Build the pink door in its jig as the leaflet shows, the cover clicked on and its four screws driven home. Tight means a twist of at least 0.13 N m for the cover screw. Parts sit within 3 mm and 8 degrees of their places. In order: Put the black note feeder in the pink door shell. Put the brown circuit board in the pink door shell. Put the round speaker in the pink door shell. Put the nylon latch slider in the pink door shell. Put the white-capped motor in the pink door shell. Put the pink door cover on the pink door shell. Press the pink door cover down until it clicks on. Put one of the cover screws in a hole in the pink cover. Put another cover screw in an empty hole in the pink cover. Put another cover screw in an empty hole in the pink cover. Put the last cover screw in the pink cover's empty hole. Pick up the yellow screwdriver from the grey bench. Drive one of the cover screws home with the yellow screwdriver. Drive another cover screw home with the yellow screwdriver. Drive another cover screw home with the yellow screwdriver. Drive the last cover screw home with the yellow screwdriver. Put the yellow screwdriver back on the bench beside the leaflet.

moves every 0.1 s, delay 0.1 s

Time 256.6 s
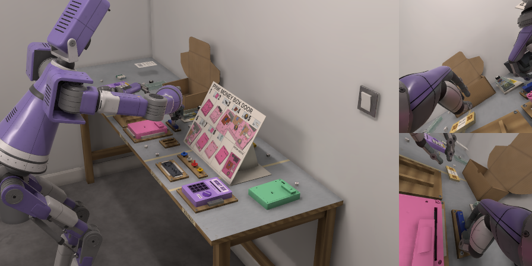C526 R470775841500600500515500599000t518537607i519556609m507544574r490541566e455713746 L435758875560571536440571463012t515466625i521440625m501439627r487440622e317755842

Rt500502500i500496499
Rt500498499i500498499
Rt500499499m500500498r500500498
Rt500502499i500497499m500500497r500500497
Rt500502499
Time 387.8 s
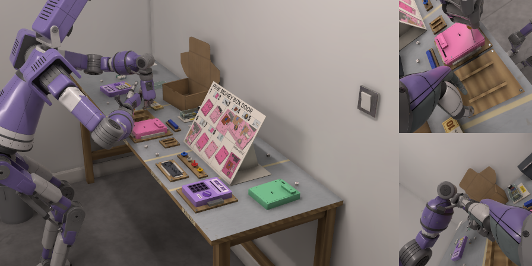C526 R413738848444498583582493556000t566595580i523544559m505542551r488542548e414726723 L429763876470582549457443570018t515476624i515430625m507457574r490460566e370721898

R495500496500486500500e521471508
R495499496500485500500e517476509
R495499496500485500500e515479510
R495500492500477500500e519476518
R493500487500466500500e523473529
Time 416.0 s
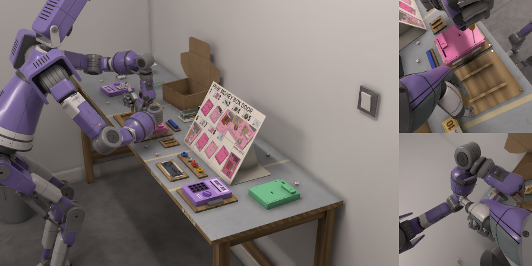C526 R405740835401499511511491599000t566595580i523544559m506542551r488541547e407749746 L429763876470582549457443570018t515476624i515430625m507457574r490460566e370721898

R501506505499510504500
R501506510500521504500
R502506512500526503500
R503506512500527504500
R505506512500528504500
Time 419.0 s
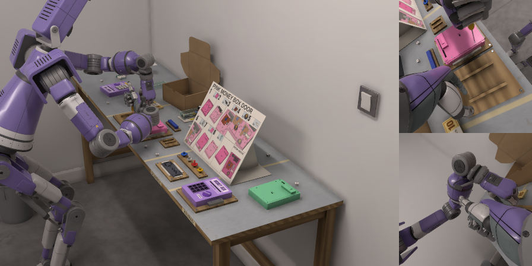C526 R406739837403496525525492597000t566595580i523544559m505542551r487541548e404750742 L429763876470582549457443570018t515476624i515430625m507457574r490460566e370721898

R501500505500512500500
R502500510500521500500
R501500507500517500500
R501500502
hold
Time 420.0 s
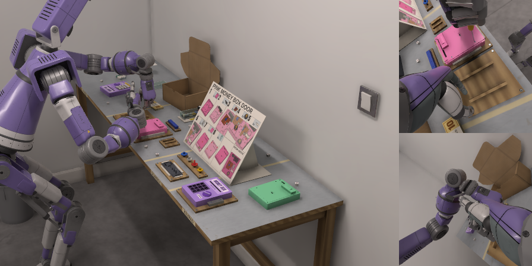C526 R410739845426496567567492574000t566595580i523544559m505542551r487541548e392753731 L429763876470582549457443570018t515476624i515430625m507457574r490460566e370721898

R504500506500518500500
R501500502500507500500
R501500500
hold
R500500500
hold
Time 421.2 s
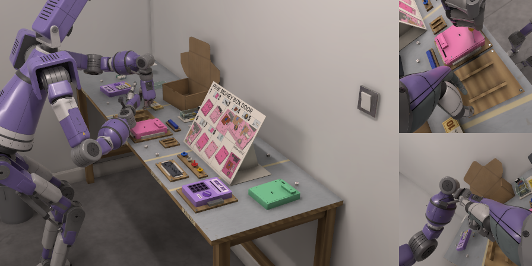C526 R411740847438497578578491562000t566595580i523544559m505542551r488541547e389754729 L429763876470582549457443570018t515476624i515430625m507457574r490460566e370721898

hold
hold
R501503501501503501500
R502503502501506501500
R503503503501509502500e497499497
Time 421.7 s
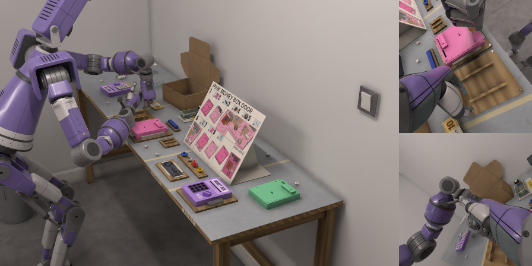C526 R411740848441498581580491559000t566595580i523544559m506542551r488541547e389753728 L429763876470582549457443570018t515476624i515430625m507457574r490460566e370721898

R504503504501511502500
R505503505501512501500
R504502505501513501500
R505502504502514502500
R506502504502515502500
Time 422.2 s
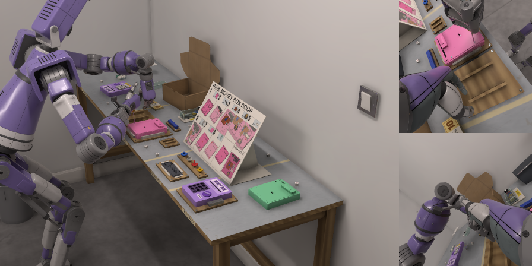C526 R415740850460498592591490539000t566595580i523544559m506542551r488541547e400743724 L429763876470582549457443570018t515476624i515430625m507457574r490460566e370721898

R505502505502515502500
R504502504501515502500
R505502503501514502500
R505502503501514502500
R505502502501514502500
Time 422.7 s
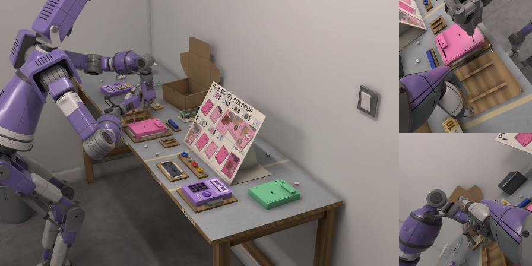C526 R419740852486497599599491514000t566595580i523544559m505542551r488541547e402744728 L429763876470582549457443570018t515476624i515430625m507457574r490460566e370721898

R504502502501512501500
R503502502502510501500
R502502501502508502500
R501502501501505502500
R500502501
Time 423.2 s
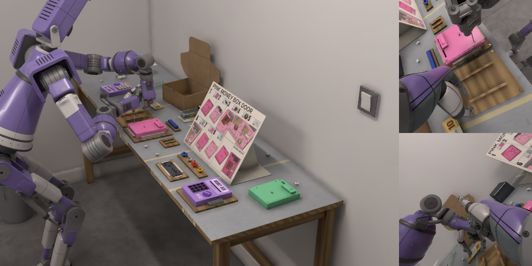C526 R422740852501497600600490498000t566595580i523544559m505542551r488541548e399749732 L429763876470582549457443570018t515476624i515430625m507457574r490460566e370721898

hold
hold
R500497499
R501493498
R499493499502496501500
R496498500501491501500
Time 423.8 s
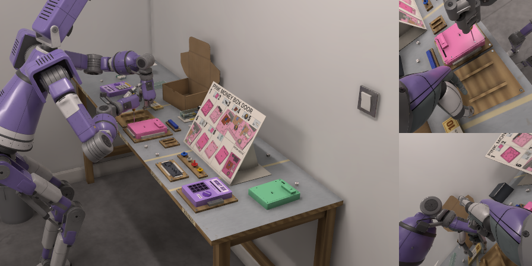C526 R422738852501497600600491499000t566595580i523544559m505542551r487541548e399748732 L429763876470582549457443570018t515476624i515430625m507457574r490460566e370721898

R494501499500488500500
R494503499500489500500
R496503499500493500500
hold
hold
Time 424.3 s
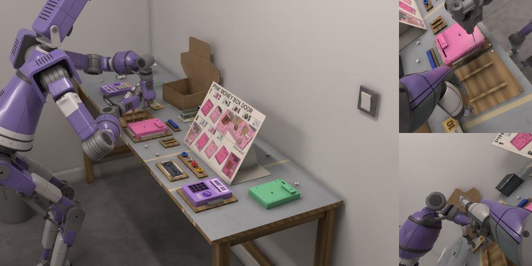C526 R419739851485496599599492515000t566595580i523544559m505542551r487541548e401744727 L429763876470582549457443570018t515476624i515430625m507457574r490460566e370721898

hold
R500502501
R500503501
R500504502
R500505502
R502505502501504501500
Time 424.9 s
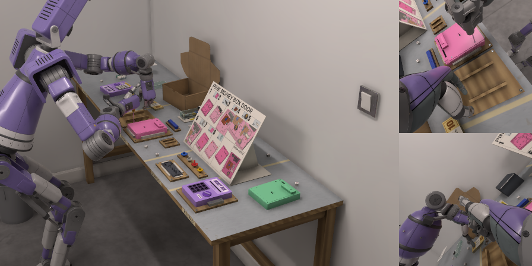C526 R419740852485496599598491515000t566595580i523544559m505542551r488541547e401745728 L429763876470582549457443570018t515476624i515430625m507457574r490460566e370721898

R504505501501508501500
R505505501501511501500e494511510
R507505501502514501500
R508504501502516501500
R509504501502518501500
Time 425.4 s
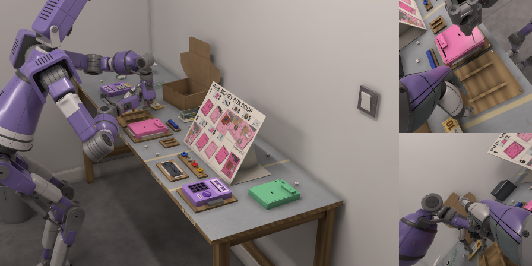C526 R422740853503498600600491497000t566595580i523544559m506542551r488541547e399750733 L429763876470582549457443570018t515476624i515430625m507457574r490460566e370721898

R509504501502520501500
R509504500502520501500
R509504499503520500500
R509504498503520500500
R509505498502520501500
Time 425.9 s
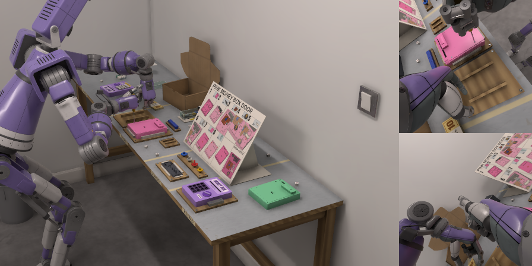C526 R428740852536497593593490464000t566595580i523544559m506542550r488541547e390760746 L429763876470582549457443570018t515476624i515430625m507457574r490460566e370721898

R509505497502520500500e483514530
R508505497502520500500e485511530
R508505496502521500500e485509530
R508505495502520500500
R507504495503520499500
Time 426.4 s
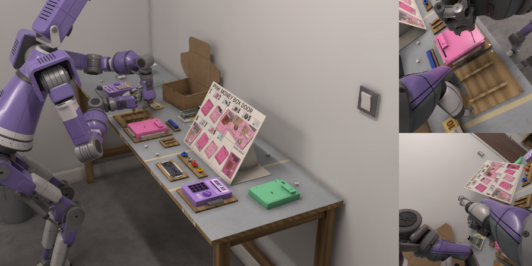C526 R433740850563498578577490437000t566595580i523544559m506542550r488541547e384764758 L429763876470582549457443570018t515476624i515430625m507457574r490460566e370721898

R506504494502520499500
R506505494502520499500
R506505494502519499500
R505505494502518499500
R504505494502516499500e497498522
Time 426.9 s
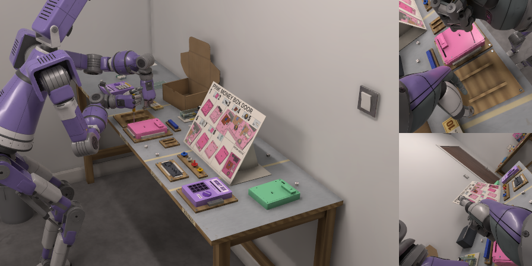C526 R437740846585497552552490415000t566595580i523544559m506542550r488541547e378766773 L429763876470582549457443570018t515476624i515430625m507457574r490460566e370721898

R503505495502513499500
R502505497502509499500
hold
hold
hold
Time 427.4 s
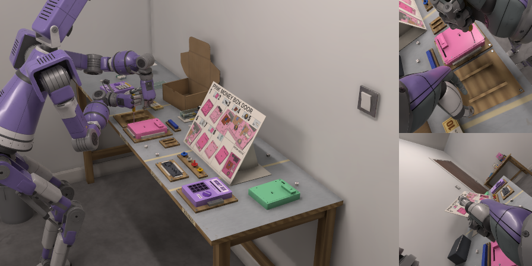C526 R439740843593498536536491407000t566595580i523544559m506542550r488541547e377765780 L429763876470582549457443570018t515476624i515430625m507457574r490460566e370721898

R499500500
R497496501502498498500
R495495505502487498500
R492497508501474499500e510502462
R488499510500461499500e519499441
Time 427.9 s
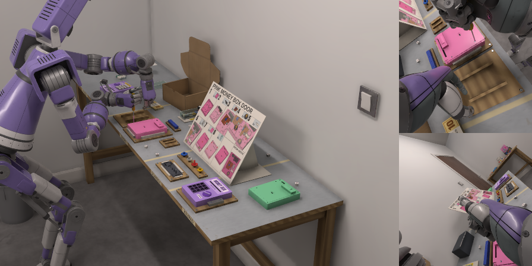C526 R437739845588497547547492412000t566595580i523544559m505542550r488541547e377766777 L429763876470582549457443570018t515476624i515430625m507457574r490460566e370721898

R484500512500452499500e529490427
R480500510500449500500e537477422
R478500506500449500500e541463425
R480500502500455500500e537459438
R483500500500462500500e528461454
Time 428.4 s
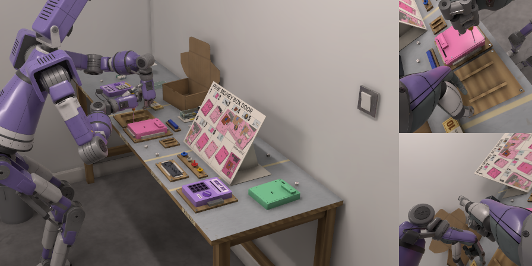C526 R424739852516496599598491484000t566595580i523544559m505542550r488541547e396753737 L429763876470582549457443570018t515476624i515430625m507457574r490460566e370721899

R488500499500472500500e518471470
R492501498500480500500
R497501498500489500500
hold
R500500500
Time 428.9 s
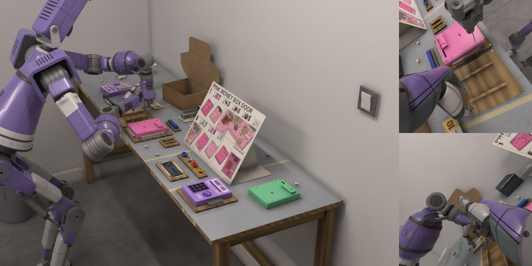C526 R419739851485496599599492515000t566595580i523544559m505542550r488541547e401745727 L429763876470582549457443570018t515476624i515430625m507457574r490460566e370721898

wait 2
R500501500
R500503501
R500506502
R501506503500501500500
R503507502500506500500
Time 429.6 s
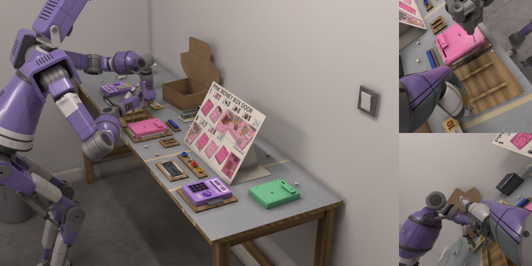C526 R419740852485496599599491515000t566595580i523544559m506542550r488541547e401745728 L429763876470582549457443570018t515476624i515430625m507457574r490460566e370721898

R506506502500512501500
R510506502501519501500
R512505502502524501500
R515505500503530501500
R516505498503535501500
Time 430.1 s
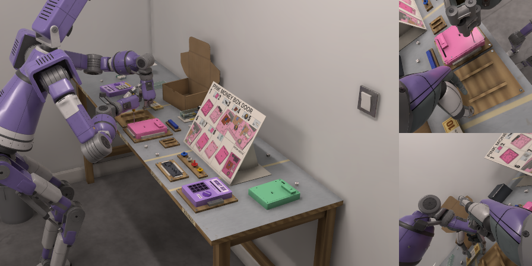C526 R423740853509498600599490491000t566595580i523544559m506542550r488541547e397752735 L429763876470582549457443570018t515476624i515430625m507457574r490460566e370721898

R516505496503537501500e467530551
R516505495503537500500
R515506492502537500500
R513506491502537500500
R511505490503534500500e482504551
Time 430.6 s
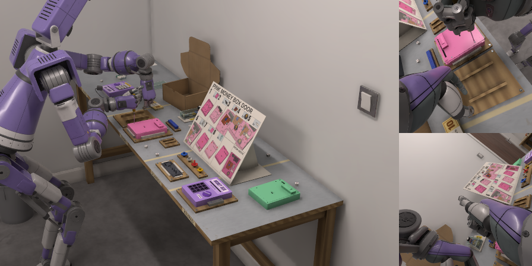C526 R434740849571498570570490429000t566595580i523544559m506542550r488541547e379766766 L429763876470582549457443570018t515476624i515430625m507457574r490460566e370721898

R509505490503530499500e489499544
R507505490502526499500e493497537
R505506492502522499500e500495529
R503505495502514498500e504495517
hold
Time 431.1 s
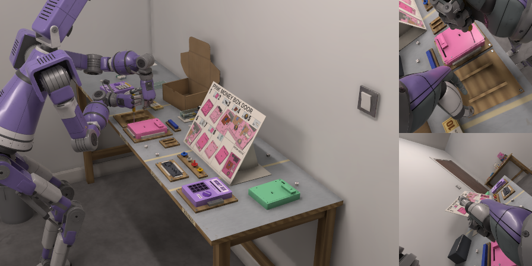C526 R439740843594498534533490406000t566595580i523544559m506542550r488541547e377765781 L429763876470582549457443570018t515476624i515430625m507457574r490460566e370721898

hold
hold
R498500500
R497496500502499498500
R495495505502487498500
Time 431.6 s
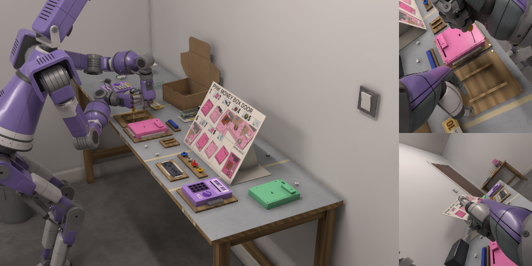C526 R439739843595497530530491405000t566595580i523544559m505542550r488541547e377765783 L429763876470582549457443570018t515476624i515430625m507457574r490460566e370721898

R493497509501472499500e509505461
R488499512501458499500e518502438
R484500513501450499500e527492424
R479500511500446500500e536477417
R477500508500446500500e542464421
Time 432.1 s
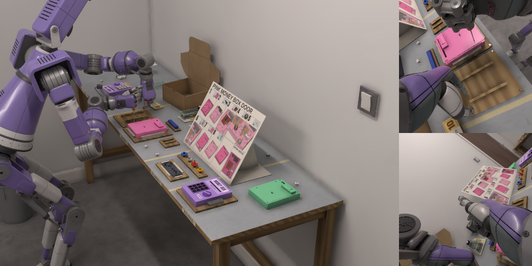C526 R432739850558496581581491442000t566595580i523544559m505542550r488541547e384765760 L429763876470582549457443570018t515476624i515430625m507457574r490460566e370721899

R479500503500453500500e539458435
R483500499500462500500
R487500498500470500500
R491501498500479500500
R496501498499488500500
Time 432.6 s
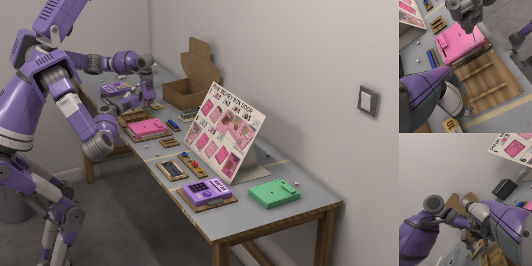C526 R419739852488495599599492511000t566595580i523544559m505542550r488541547e401745728 L429763876470582549457443570018t515476624i515430625m507457574r490460566e370721898

hold
hold
hold
R501501501
R501503501
R500505502
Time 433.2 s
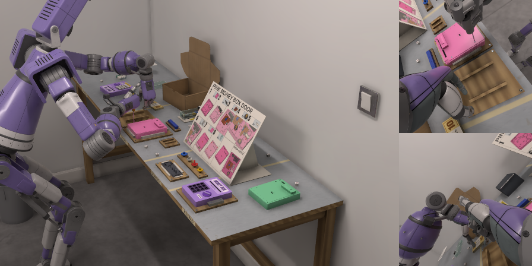C526 R419739852484496599598492515000t566595580i523544559m505542550r488541547e402744728 L429763876470582549457443570018t515476624i515430625m507457574r490460566e370721898

R500506503500501500500
R503506503500506500500
R506506502501512501500
R509505502502519501500
R511505502502525501500
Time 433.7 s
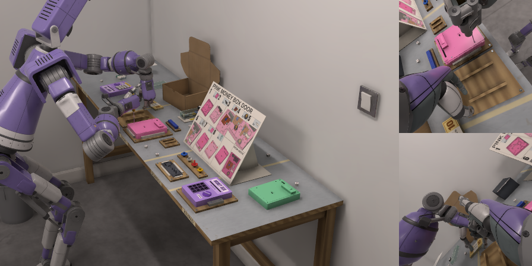C526 R421740853496498600599491504000t566595580i523544559m506542550r488541547e401746730 L429763876470582549457443570018t515476624i515430625m507457574r490460566e370721898

R514505500502530501500
R516505499502534501500
R516505497503536501500
R515505494503538500500e468525555
R514505492503538500500e472518556
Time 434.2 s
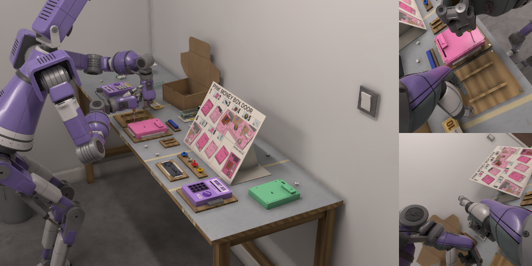C526 R431740851550498587586490450000t566595580i523544559m506542550r488541547e388761749 L429763876470582549457443570018t515476624i515430625m507457574r490460566e370721898

R514506491503537500500e475511555
R511506490503534500500e480505550
R509506490502531500500e486500544
R507505491502526499500e491497537
R504505492502521498500e494496528
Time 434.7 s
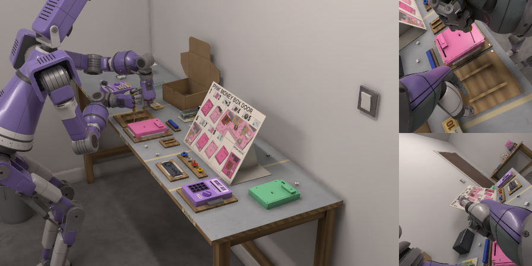C526 R439740844592498540539490409000t566595580i523544559m506542550r488541547e377766779 L429763876470582549457443570018t515476624i515430625m507457574r490460566e370721898

R502505495502513498500
hold
R500505499
hold
hold
R498500499e503499500
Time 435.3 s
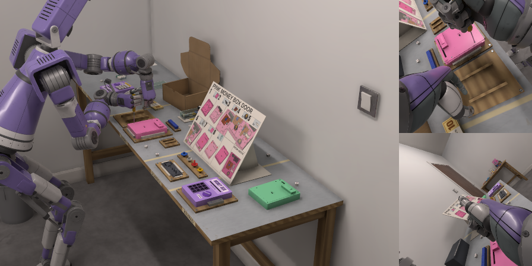C526 R439740842596498530529490405000t566595580i523544559m506542550r488541547e376765783 L429763876470582549457443570018t515476624i515430625m507457574r490460566e370721898

R496496500502499498500e507499497
R495495505502487498500e508502481
R493497510501472499500e510504461
R488499512500458499500e517501439
R484500513500450499500e527492425
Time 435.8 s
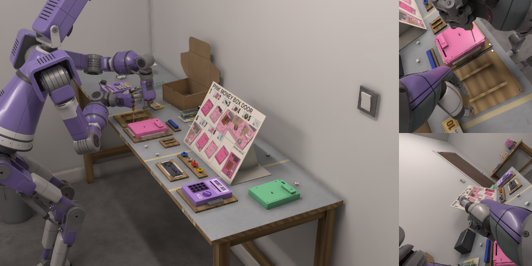C526 R436739846584496554554492416000t566595580i523544559m505542550r488541547e379766775 L429763876470582549457443570018t515476624i515430625m507457574r490460566e370721899

R479500511500446500500e536478418
R477500508500446500500e542463421
R479500503500453500500e537458435
R483500500500461500500e529460451
R488500498500471500500
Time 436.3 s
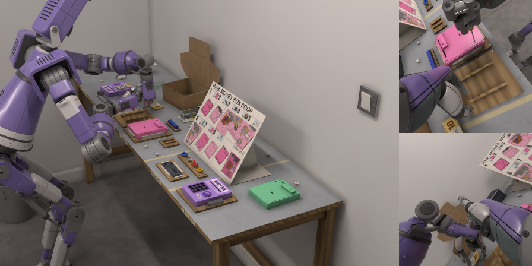C526 R423739852510496599599491490000t566595580i523544559m505542550r488541547e397753737 L429763876470582549457443570018t515476624i515430625m507457574r490460566e370721898

R492501498500479500500
R496501498500489500500
hold
R500500500500499500500
hold
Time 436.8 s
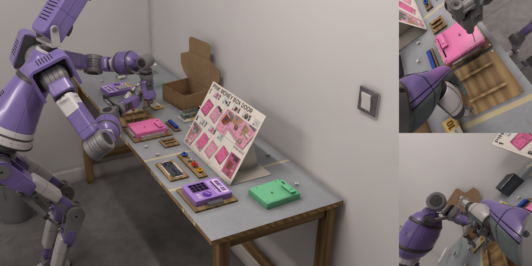C526 R419739852485496599599492515000t566595580i523544559m505542550r488541547e402744728 L429763876470582549457443570018t515476624i515430625m507457574r490460566e370721898

hold
R500502500
R500505501
R500506502
R501506502499501500500
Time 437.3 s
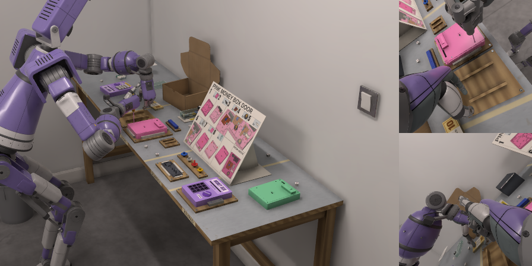C526 R419740852484496599598491515000t566595580i523544559m505542550r488541547e402745728 L429763876470582549457443570018t515476624i515430625m507457574r490460566e370721898

R503506502500506501500
R506506502501512501500
R509506501502519501500
R511506501502524501500
R513506500502529501500
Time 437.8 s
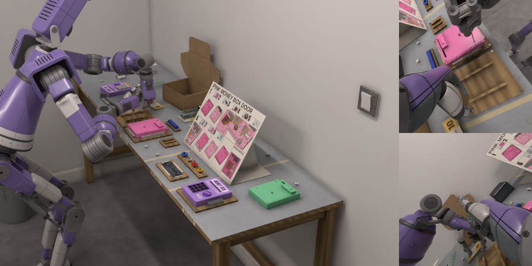C526 R423740853509498600599490490000t566595580i523544559m506542550r488541547e398751735 L429763876470582549457443570018t515476624i515430625m507457574r490460566e370721898

R514506499502533501500
R515505497503535501500e469531548
R515505495503535501500e471524551
R514505493503535500500e472519552
R513505492503535500500e475512552
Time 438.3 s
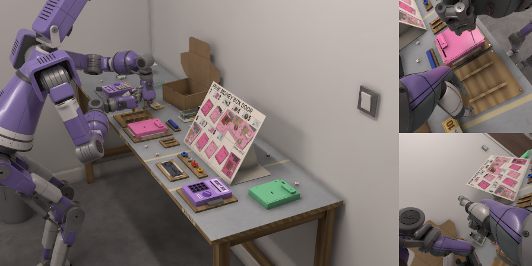C526 R432740850559498581580490441000t566595580i523544559m506542550r488541547e387763753 L429763876470582549457443570018t515476624i515430625m507457574r490460566e370721898

R512505491503535500500e479507552
R510506490502534500500e483501550
R508506490502530499500e488498543
R506505491502525499500e493496534
R503505494503515499500
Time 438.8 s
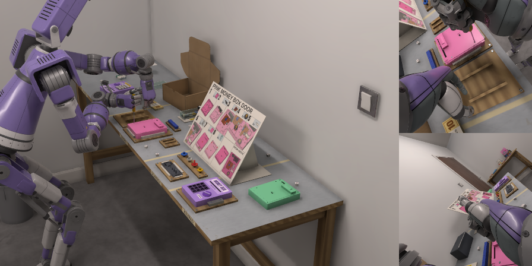C526 R439740844593497538537490408000t566595580i523544559m506542550r488541547e378766778 L429763876470582549457443570018t515476624i515430625m507457574r490460566e370721898

hold
hold
hold
R499501500
R497496501501499498500
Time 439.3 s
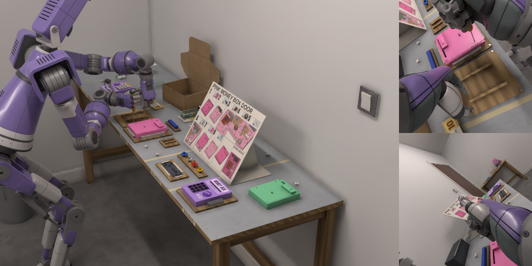C526 R439740842595498530530491405000t566595580i523544559m505542550r488541547e377765783 L429763876470582549457443570018t515476624i515430625m507457574r490460566e370721898

R495495505501487498500
R493497509501473499500
R488499512501459500500e517501439
R484500513501450500500e529491424
R480500511501446499500e538478418
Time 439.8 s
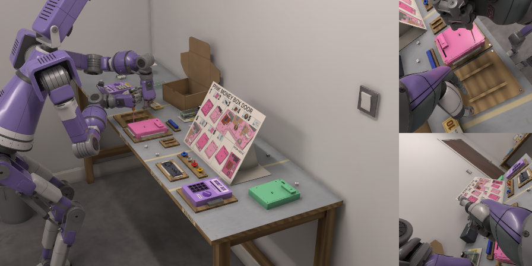C526 R434738848573496569568492427000t566595580i523544559m505542550r488541547e380766768 L429763876470582549457443570018t515476624i515430625m507457574r490460566e370721899

R477500508500447500500e542465421
R479500503500453500500e539459434
R483500499500460500500
R487501498500470500500
R492501498499480500500
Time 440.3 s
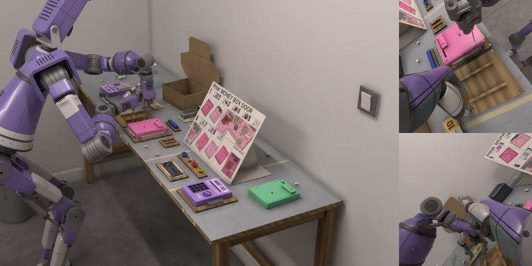C526 R420739852495495600600492505000t566595580i523544559m505542550r488541547e400748730 L429763876470582549457443570018t515476624i515430625m507457574r490460566e370721899

R496501498499489500500
R499500499500496500500
hold
hold
R501502501
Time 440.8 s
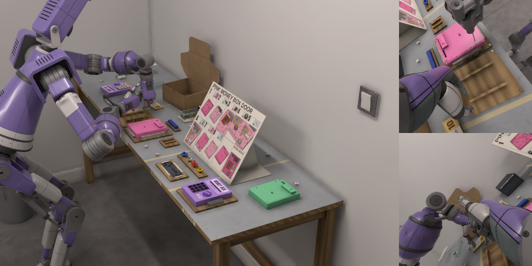C526 R419739852485496599599492515000t566595580i523544559m505542550r488541547e401745727 L429763876470582549457443570018t515476624i515430625m507457574r490460566e370721899

R501505501
R500506502
R500506502
R503506502500506500500
R506506501501512501500
